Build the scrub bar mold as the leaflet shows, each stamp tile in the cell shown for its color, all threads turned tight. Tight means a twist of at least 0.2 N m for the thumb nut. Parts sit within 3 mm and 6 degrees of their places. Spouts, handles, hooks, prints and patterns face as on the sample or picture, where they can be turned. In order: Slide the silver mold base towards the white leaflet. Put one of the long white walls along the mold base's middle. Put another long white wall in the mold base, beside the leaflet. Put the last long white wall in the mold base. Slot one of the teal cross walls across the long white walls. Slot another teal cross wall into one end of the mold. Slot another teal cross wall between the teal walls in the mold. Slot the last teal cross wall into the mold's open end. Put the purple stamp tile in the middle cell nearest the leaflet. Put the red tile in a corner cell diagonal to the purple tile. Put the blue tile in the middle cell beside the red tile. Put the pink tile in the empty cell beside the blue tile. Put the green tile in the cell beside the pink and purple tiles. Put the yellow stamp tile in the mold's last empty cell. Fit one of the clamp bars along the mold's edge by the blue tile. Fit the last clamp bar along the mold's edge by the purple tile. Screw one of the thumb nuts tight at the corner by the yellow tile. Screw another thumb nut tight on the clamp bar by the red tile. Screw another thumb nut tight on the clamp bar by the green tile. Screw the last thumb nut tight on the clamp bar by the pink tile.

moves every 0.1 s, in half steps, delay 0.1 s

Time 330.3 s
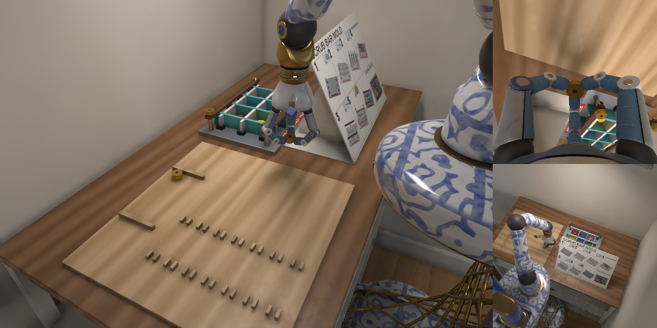C536 R522610423501600499421502561020t500482631i516509631m485508631e555483382

R456490592e463534544
R465492597500498500500t500505497i492496496m508498497
R476494598
R484498600
R499500603500498500500
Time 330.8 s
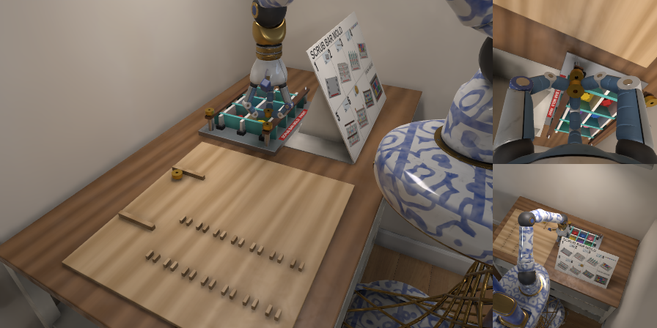C536 R512607449502600498420503560020t500482631i516509632m485509632e545492394

R512500602
R523498599e496528563
R534498595500498500500e502526561
R544500590e509522564
R552500589e515520562
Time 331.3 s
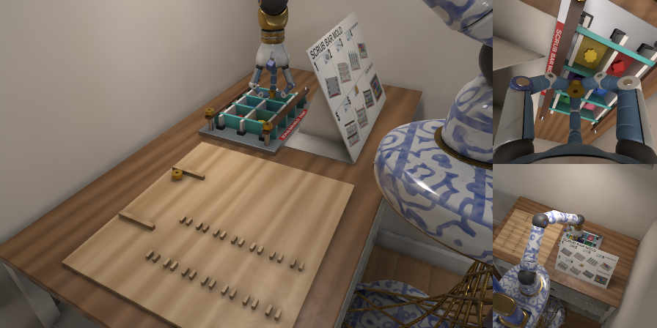C536 R518608477503600496419505559020t500482631i516509632m485509632e543501413

R559500585500500500500
R564502580
R566504573500498500500
R567508566
R560512554
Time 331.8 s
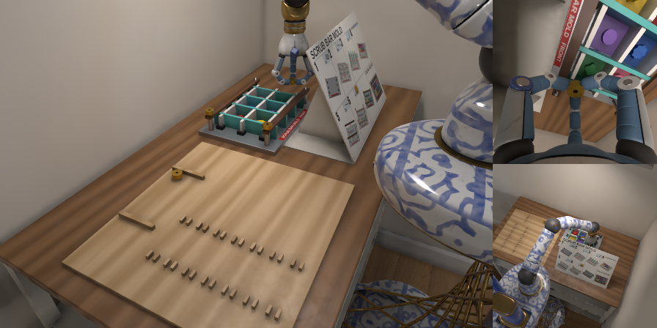C536 R535609499504600495419506558020t500482631i516509632m485509632e549506431

R546514540
R530518524
R515516513
R505508505501500498500
Re491506496
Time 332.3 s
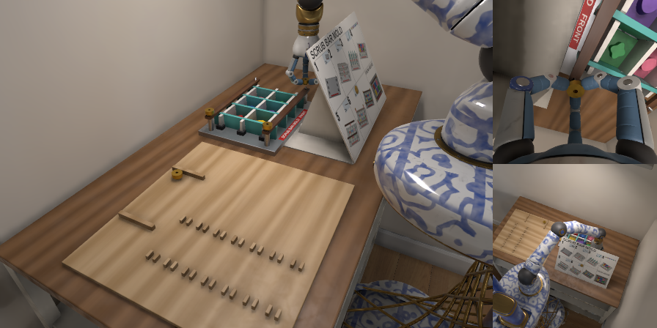C536 R545613507504600495419506558020t500482631i516509632m485509632e554510439

hold
hold
R502500500500500502500
R504504501503500503500i491496495m508496495
R505506503505500503500
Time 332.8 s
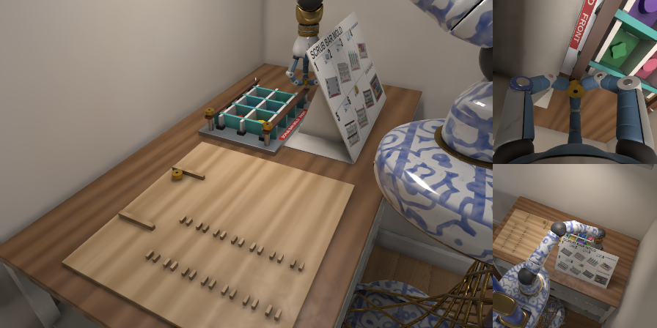C536 R545613507504600496419505558020t500482631i516509632m485509632e553511439

R504508501503500503500
R502510500
R500510500
R498508500
R500506500
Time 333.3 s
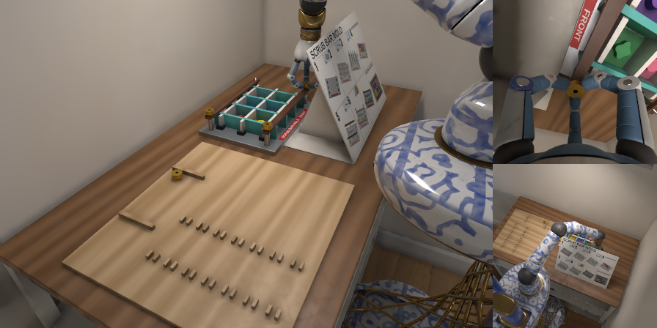C536 R545616508502600498418503558019t500483631i516510632m485509632e553511439

hold
hold
R500502500502520500500
R498502500502544501500t500503499i492496496m507498496
R498500500502568501500
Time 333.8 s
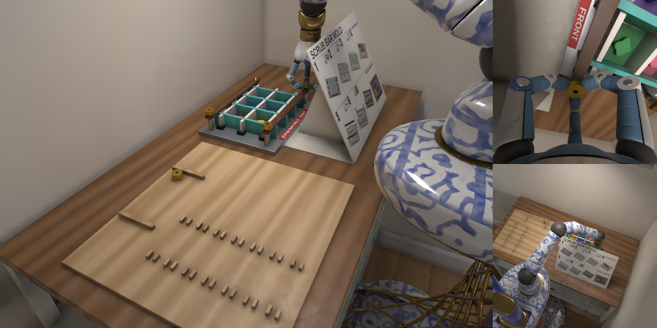C536 R545616508502600499425502566019t500483631i516510632m485509632e553511439

R498502500502588501500e480514486
R498502500500598502500i492497496
R498502500500598500500m506498497
R498502500500596500500
R498502500500598500500e479520489
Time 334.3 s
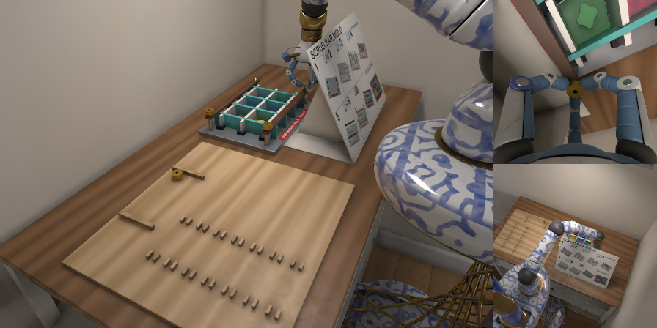C536 R545616508500600500501500600020t500482631i516509632m485509632e549514436

R499502502500598500500
R499502502500598500500
R499502502498598500500
R499502502498598500500e484524493
R499502502500598500500
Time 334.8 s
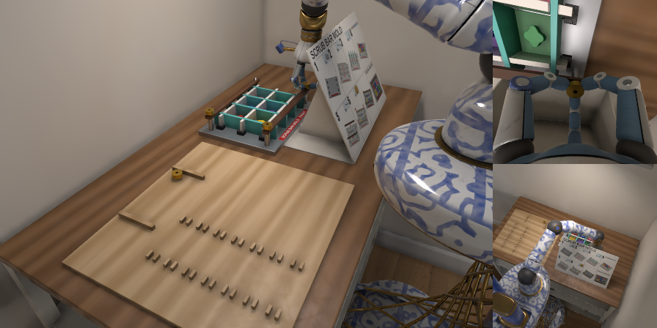C536 R545616508500600500581500559020t500482631i515510632m484509632e544519434

R499502502500598500500
R499502502498598500500e486524493
R499502502498598499500
R499502502498596499500
R500502502500594500500t500502499i495497497m506498497
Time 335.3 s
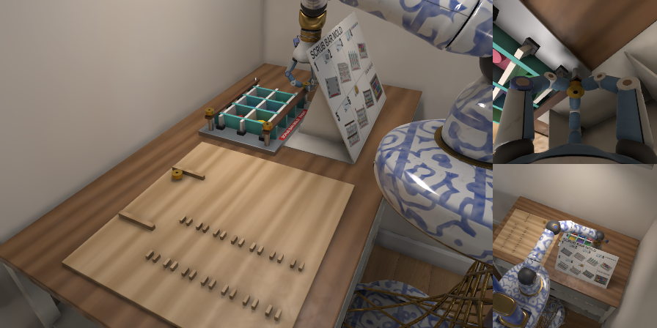C536 R545616508500600500595500470020t500483631i515510632m484509632e540524432

R500502500500578500500t500501500i498499499m502499499
R500502500500552500500t500499500i501500500m499500500
R500502502500508500500t500498500e496512499
R500502500500466500500t500498500i501501500m498501500e500502502
R500502500500434500500t500498500i501501500
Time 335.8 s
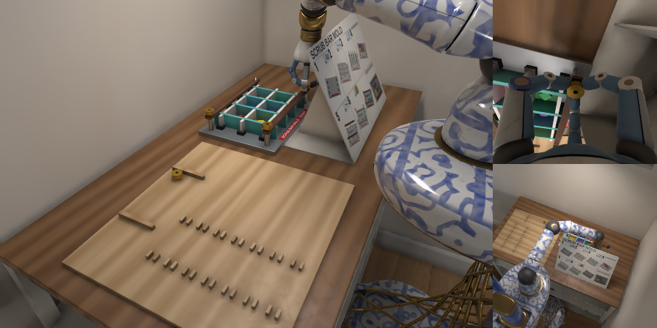C536 R545617508500600500575500434023t500481631i517511632m483509632e539527431

R500500502500414500500i501501500m499501500
R500500500500404500500m499501500e507488503
R500500500502402500500
R500498500502404500500t500499500i501500500
R502498500500404500500t500499501
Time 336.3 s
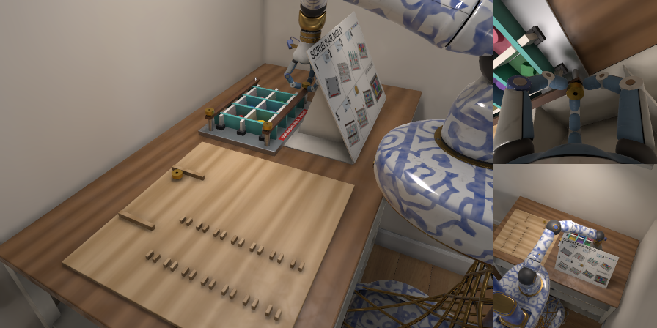C536 R545617508500600500599500513026t500480631i518512632m481511633e541523432

R502500500500404500500
R500500500500404500500t500499501e512486506
R500498500500404500500
R500498500500404500500i501499500
R502500500502404501500
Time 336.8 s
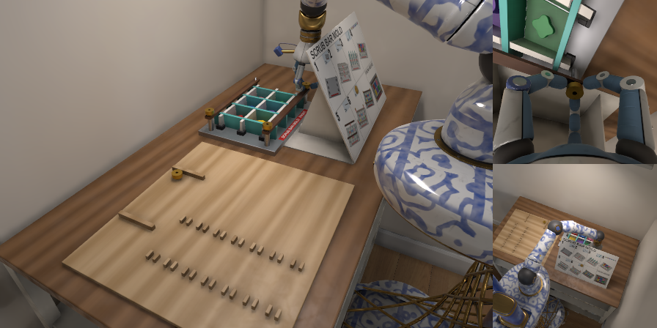C536 R545617508501600500549500587028t500478632i519512632m481511633e545518434

R500500500500404502500e514484507
R500498500500404500500
R500500500500404500500
R502500500502404500500
R500498500502408500500t500503500i498499500m502499500
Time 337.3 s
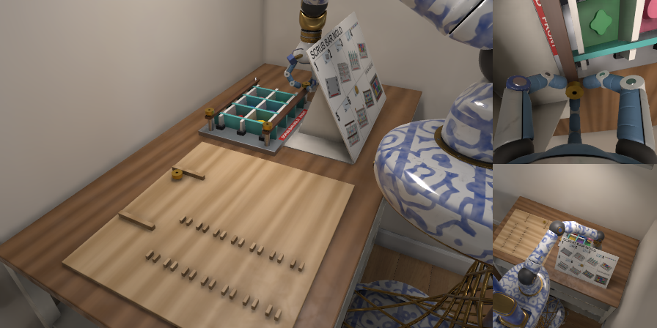C536 R545617508500600500459500591028t500478632i519511632m481511633e549513437

R500500500500424500500t500508500i493496500m507496500e512492507
R500500500500448500500t500501500i499500500m501499500
R500500500500492500500t500501499i497499498m503498498
R500500500500534500500t500502497i496497496m505498495
R500500500500566500500t500504497m506497495
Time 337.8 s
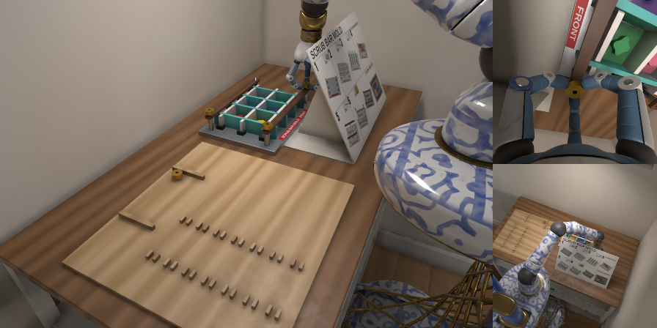C536 R545617508500600500426500567022t500480632i517510632m483509632e552511439

R500500500498588500500t500505498i494496497m506497497
R498498500498596500500i494497497e479520489
R498498500500596500500
R498498500500596500500
R498500500498596500500t500505497
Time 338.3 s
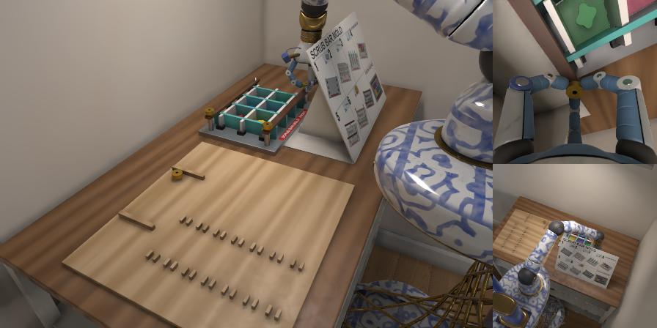C536 R545617508500600500501500600020t500481632i516509631m485509632e548515436

R498500500498598500500e481522490
R498500500500596500500
R498498500500596500500
R499500502500598500500
R499500502498596499500e486522493
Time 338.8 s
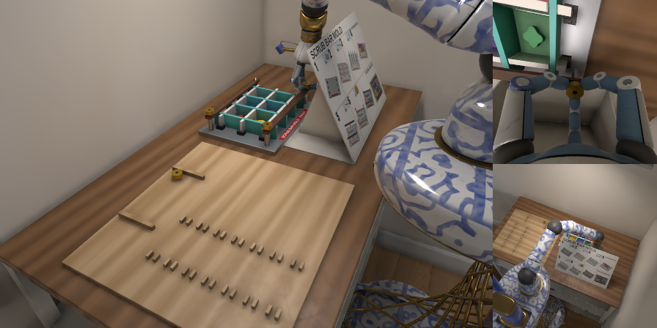C536 R545617508500600500581500558020t500482632i516509631m484509632e544519434

R499498502498596500500
R499500502500598500500
R498500500500596500500e488520493
R498500500500596500500
R500498502498594500500t500503499i496497498m504497498
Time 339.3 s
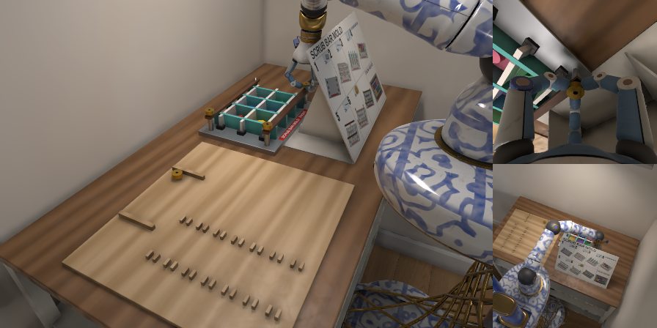C536 R545617508500600500595500469020t500482632i516509631m484509632e540525432

R500500502498576500500t500501499i498499499m501499499
R500500502500550500500t500499500i500500499m499500500e493514497
R500500500500508500500t500498500i501500500m499500500
R500500500500466500500t500498500i501501500m498500500
R500500500500434500500t500498500i501501500m498501500
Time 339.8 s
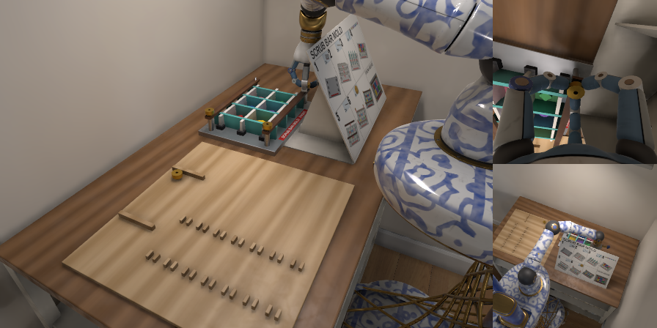C536 R545617508500600500575500434023t500481632i517510632m483510632e539527431

R500500500502412500500t500498500i501501500
R500500500502404500500i501500500e507486504
R502500500500404500500
R502498500500404500500
R500498500502404500500t500499500e509484504
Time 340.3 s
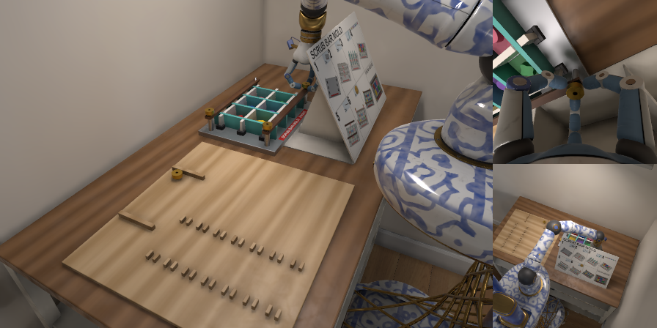C536 R545617508500600499599500513027t500479632i518511632m481511632e541523433

R500500500502404500500m499500500
R500500500500404500500i501500500
R502500501500402500500i501500501
R500498500500402500500t500500501e512486506
R500498500500404500500
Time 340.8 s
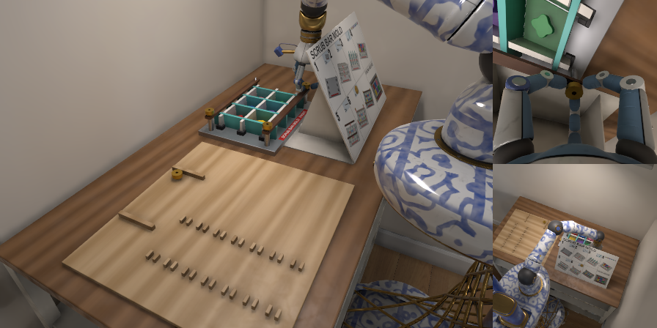C536 R545617508500600500548500588028t500478632i519511632m481511632e545518435

R500500500500404500500
R502500500502404501500
R502498500502404501500e516482507
R500498500500404500500
R500500500500408498500t500503500i497499500m502499500
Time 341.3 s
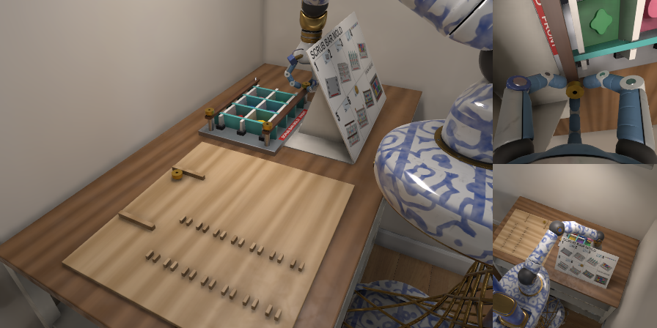C536 R545617508500600500459500591029t500478633i519511633m480511632e549514437

R500500500500424500500t500505500i493496500m507496500
R500498500500446500500t500505500i495497500m509495500
R500498500500472500500t500499500i495497500m504498500
R500500500500492500500t500501498i498498497m501500498
Rt500503497i495496496m504499496
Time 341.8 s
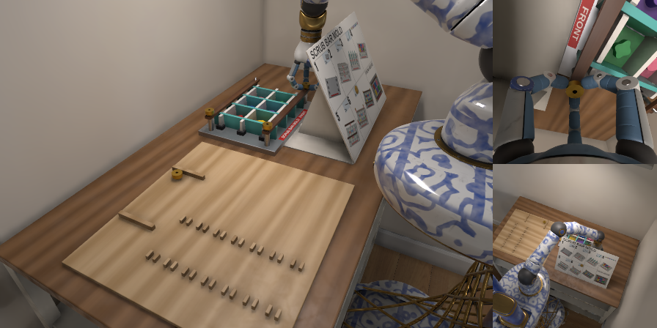C536 R545617508500600500419500558022t500480633i516510634m484508634e553511439

Rt500504497i495496495
R502500500500504500500
R501498498500520500500i495497497
R501498498500542500500t500503499
R500498498500568500500m504498497e481512490
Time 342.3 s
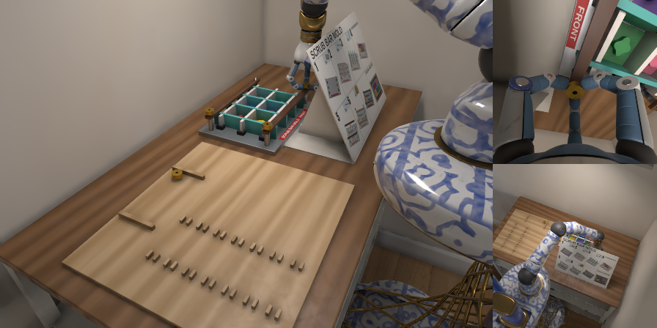C536 R545617508500600500426500567021t500481632i516509633m484509632e553511439

R500496500500588500500i494496496m505497497
R500496500500596500500t500503498m505496496
R500496500500596500500t500504498i493495495m506496496e481516488
R500496498500596500500i492496495
R498496499500596500500
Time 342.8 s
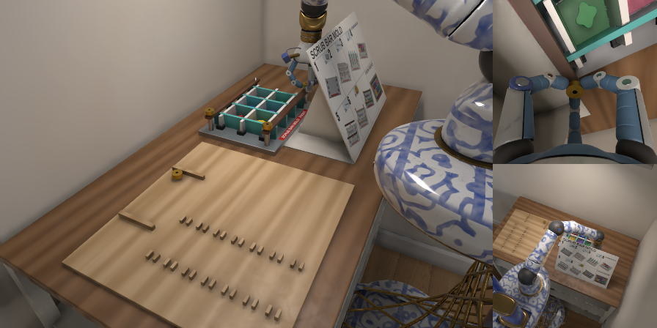C536 R545617508500600500502500600020t500481632i516509633m485509632e548515436

R498496500499596502500e483518490
R498496500500596502500
R498494500500598500500
R500494500498596500500
R498494500498596500500e486520491
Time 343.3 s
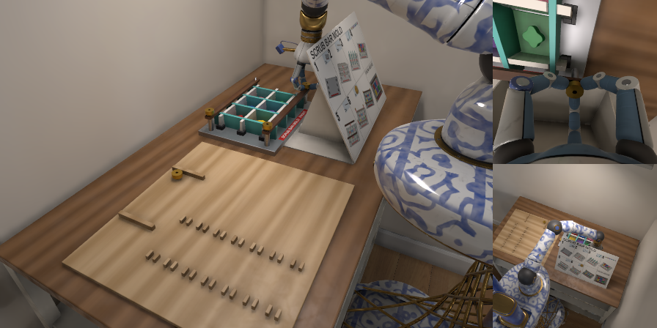C536 R545617508500600500581500558020t500481633i515509633m484508632e543520434

R498494500500596500500
R498494500500596498500
R500496500498598500500
R500496500500596500500e490514494
R500496500500592498500t500503498i495496496m505497496
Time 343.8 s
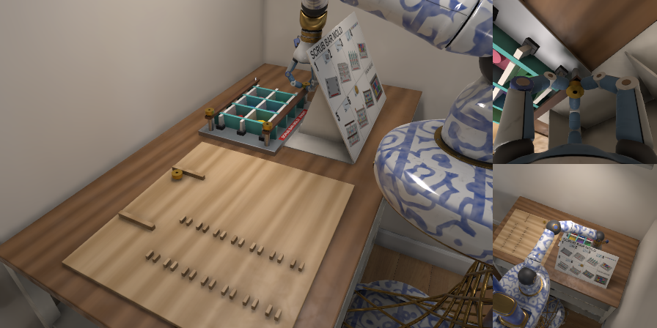C536 R545617508499600500595500469020t500482633i515509633m484509633e540524432

R500496500500576500500t500501500i498499499m502499499
R500496500500550500500t500499500i500501500m499500500
R500496500500510500500t500498500i501501500m499501500e498504499
R500496500500468500500t500498499i501501499m498501500e500500502
R500498500500432500500t500497500i502501499m498501500
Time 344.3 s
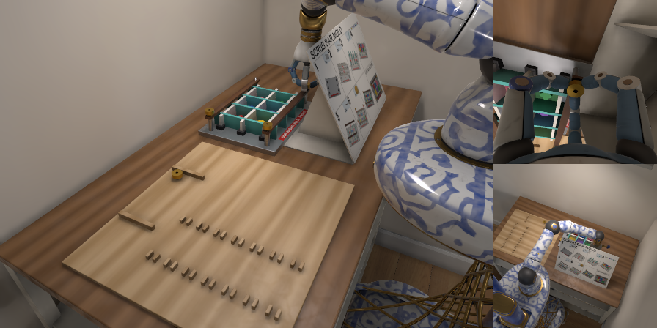C536 R545616508500600500575500433024t500480633i517511634m483510633e539527431

R502500500500412500500m497502500
R502500500502404500500i502501500m498501500e507486504
R500500500502402500500
R500500500502404500500
R502500500500404500500
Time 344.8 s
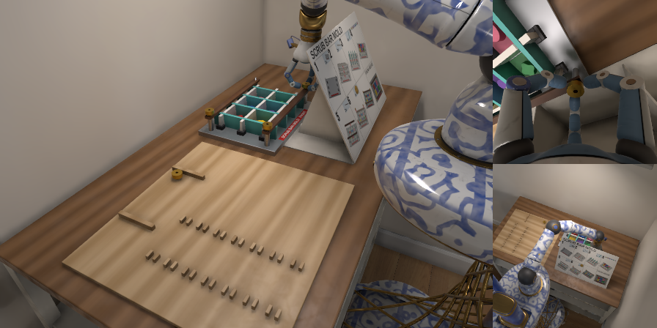C536 R545616508500600500599500513029t500478633i520512633m480511633e541523432

R500500500500404500500e512486506
R500498500502404500500i500499500
R500498500502404500500
R502498500500404500500
R500500500500404500500e514486509
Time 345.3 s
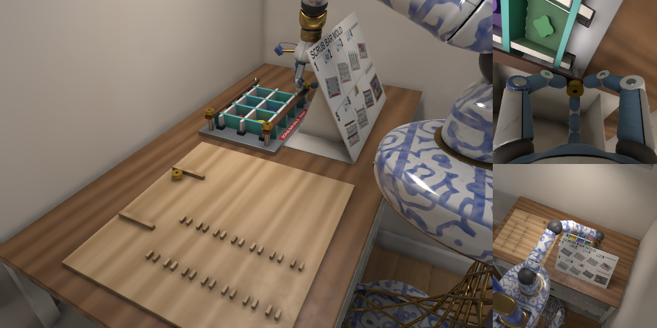C536 R545616508500600500549500587029t500477633i520511633m480511633e544518434

R500500500500404500500
R500498500502402500500
R502498500500404500500e516484508
R500500500500404500500
R500500500500408500500t500503500i497499500m503499500
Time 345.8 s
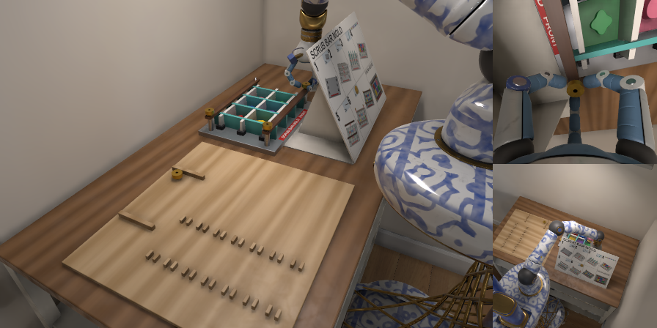C536 R545616507500600500459500591029t500477633i520511633m480511633e549513436

R500500500500424500500t500509500i492496500m508496500
R500498500500450500500t500501499i498499499m502499499
R500500500500492500500t500502498i496498497m504498497e497500497
R500500500500534500500t500503496i494496495m506497495e488508493
R500500500500568500500t500503498i496497497m505498497
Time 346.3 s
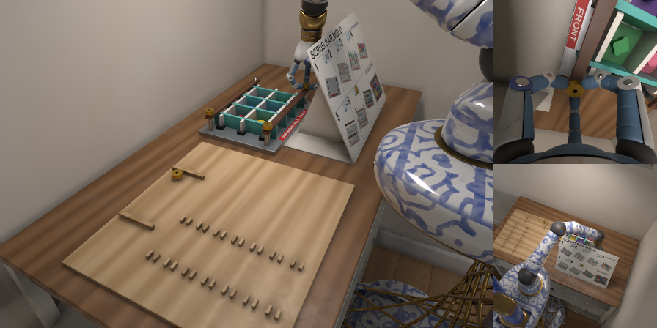C536 R545616508500600500426500567022t500481632i516509632m483509632e552511438

R500498500500588500500t500503499i495498498
R500498500500594500500t500503499i495498497m504497498
R500498500500596500500t500504498i494497496m505497497e479518489
R500498500498598500500t500505498i493497496m506496497
R498498500498598500500
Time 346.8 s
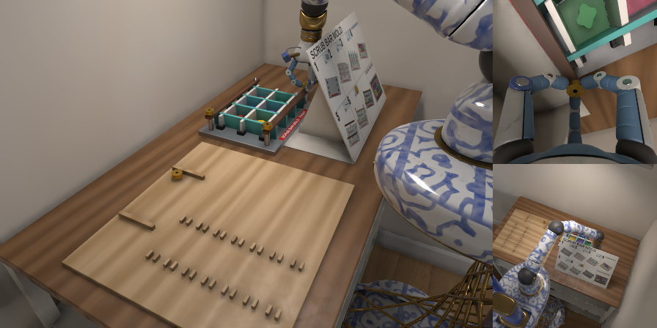C536 R545616508500600500502500600020t500481632i516509632m484509632e548515436

R500498500500596500500e483518490
R500498500500596500500
R498498500500596500500t500504497
R500500500500596500500e484520492
R500500500498596500500
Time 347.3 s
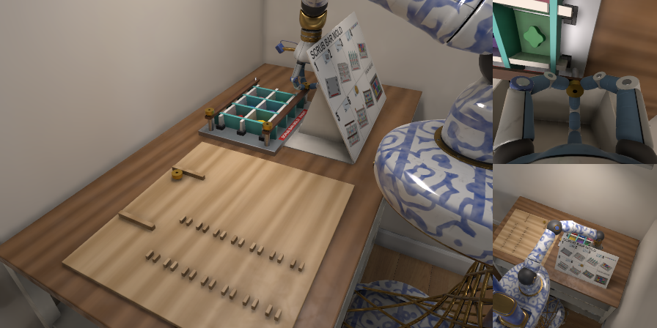C536 R545616508500600500581500558020t500482632i516509632m484509632e543519433

R500498500498596500500
R500498500500596500500e488518493
R500500500500596500500
R500500500498598500500
R500498500498594500500t500503498i495497497m504497497e491518496
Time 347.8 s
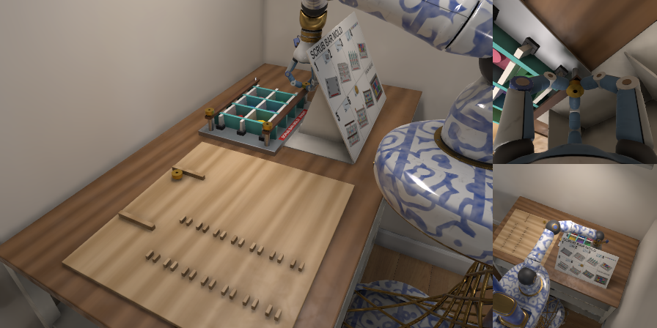C536 R545616508500600500595500470020t500482632i516509632m484509632e540525432

R500498500500576500500t500501499i498499499m502499499
R500498500500550500500t500499500i501500500m500501500
R500500500500508500500i501501500m499501500
R500500500500466498500t500498500i501501500m498501500
R500500500500434500500t500497500i502501500m498501500
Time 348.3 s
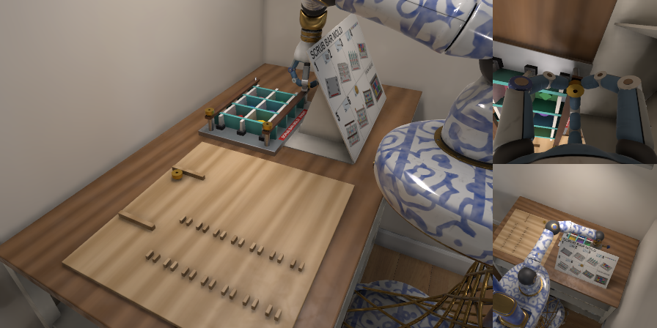C536 R545616508500600500575500434023t500481632i517510633m483510633e539527431

R500500500500412500500i502501500m498501500e507488504
R500498500502404500500t500499500
R500498500502404500500
R502500500500404500500e510486506
R502500500500404500500
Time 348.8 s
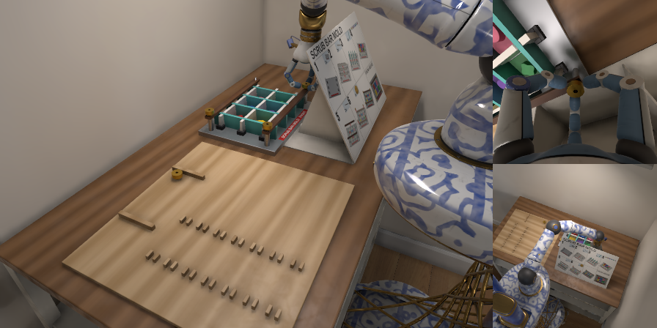C536 R545616508500600500599500513028t500478632i519511633m481511633e541523432

R500500500502404501500t500499500
R500498500502404501500e509484504
R500498500500402500500
R500500500500404500500
R502500500502404500500
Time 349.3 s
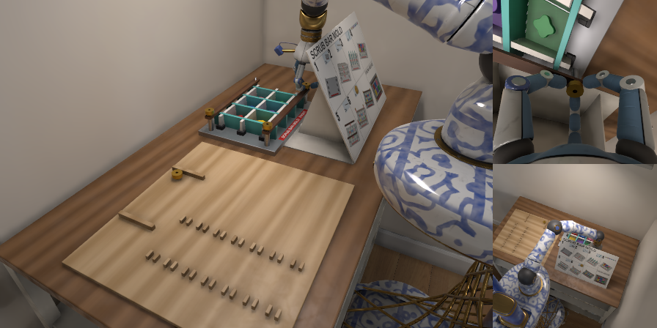C536 R545616508500600500549500587028t500477632i519511633m481511633e544519434

R502498500502404500500
R500500500500404500500e514488509
R500500500500404500500
R500500500502404500500
R500498500502406500500t500503501i497499500m503499500
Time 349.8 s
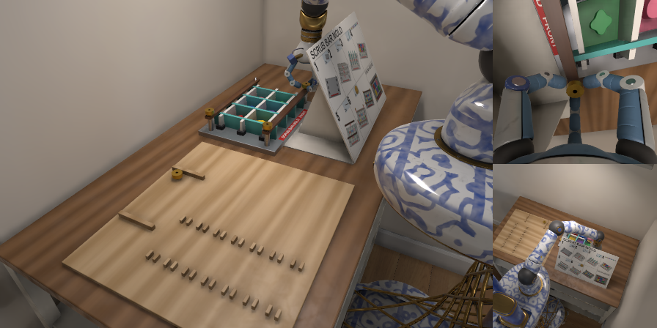C536 R545616508500600500459500591028t500477632i519511633m481511633e549514436

R500500500500424500500t500508501i492496500m504497500
R500500500500446500500t500510500i495498500m504497500
R500498500500470500500t500501500i498499500m505497500
Rt500500498i498498498m504499498
Rt500502496i495495495m507498495
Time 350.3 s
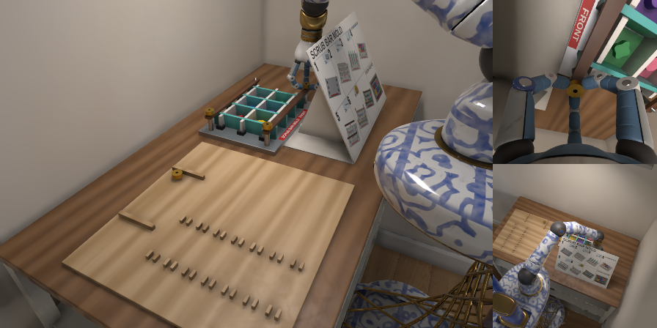C536 R545616508500600500418500558021t500482634i516510634m483509634e553510438

Rm506498495
R500500500500504500500i495496496
R500498500500522500500m505499497
R500498498500542498500e483510490
R500498498500568498500
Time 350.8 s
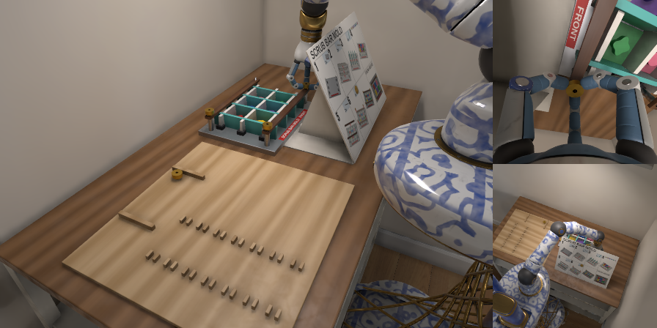C536 R545616508500600500426500567020t500481632i516509633m485509632e553511439

R500498498500588500500
R500498498500594500500i494497496m505497497
R500498498500596500500t500504498i493497496m506497496e479520489
R498498500500596500500i492496495m506496496
R498498500500596500500
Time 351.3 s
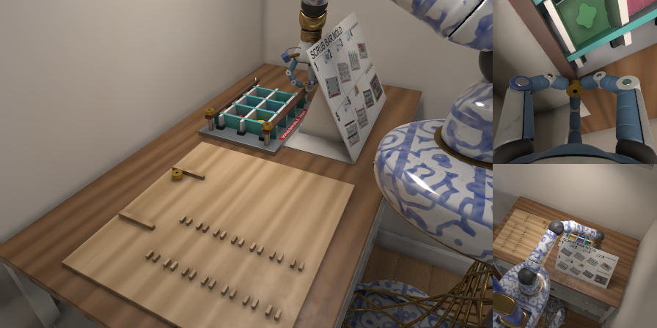C536 R545617508501600500502500600020t500482632i516509632m485509632e547515436

R498498500500596500500
R498498499500596500500i493496496m507497496e483518490
R498498500500598500500
R498498500500596500500
R498498500500596500500e486520493
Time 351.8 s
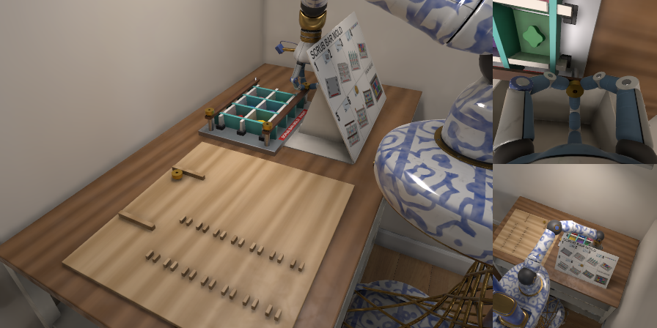C536 R545617508501600500581500558020t500482632i515509632m484509632e543520433

R500498500500598500500
R498498500500596500500
R498498500498596500500e490518494
R498498500498596500500
R500498500500594500500t500503498i494497496m505497497
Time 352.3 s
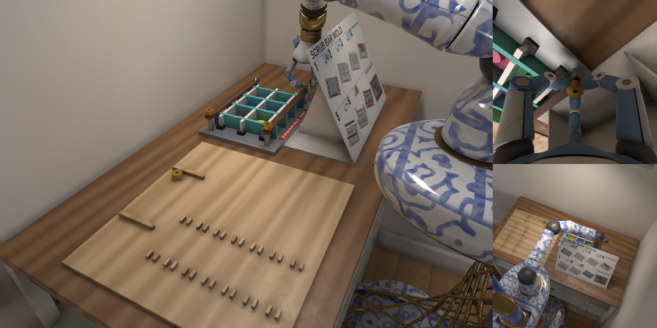C536 R545617508500600499595500469020t500482632i516509633m485509632e540525432

R500498500500576500500t500501500i498499499m502499499
R498498500500550500500t500499500i501500500m499500500e493514497
R500498500500508500500t500498500i501501500m499501500
R500500500500466500500t500498500i501501500m498501500
R502500500500434500500t500497500i501501500m498501500
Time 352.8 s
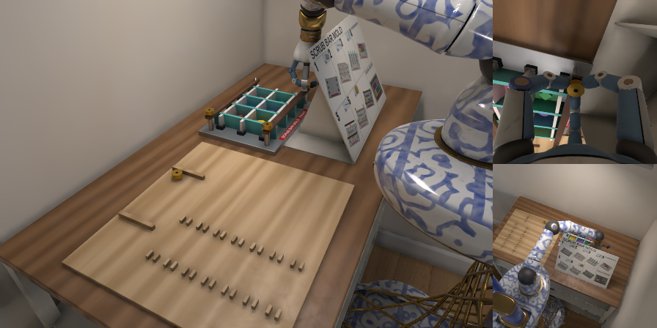C536 R545616508500600500575500434023t500480632i518510633m484510633e538528431

R502500500500412500500m498501500
R500498500502404500500e507486504
R500500500502404500500
R500500500500404500500i501500499
R502498501500404500500m499500500e510486506
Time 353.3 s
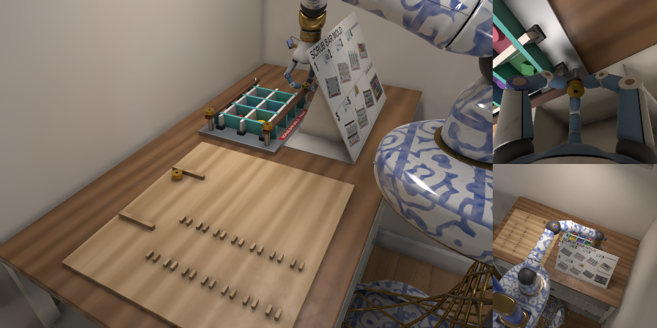C536 R545617508500600500599500513027t500478632i519511633m481511633e540524432

R500500500502404500500
R500500498502404500500
R502498500500404500500
R500498502500404500500e514484509
R500500500500404500500
